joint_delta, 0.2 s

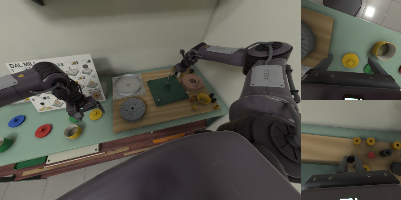R joints 99 63 -124 68 -36 8 -77, 636 -511 901, 50 0 -87, 0 -100 0, 22. L joints 104 35 -112 99 -75 9 154, 488 152 940, 0 0 -100, 0 100 0, 110. Torso joints 740. Base. Head -25 54. Camera 122 -33 1440, 52 -25 -82, -43 -90 0

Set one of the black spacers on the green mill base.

R520508503511479498495478 L500501500501500500500500 B500500500
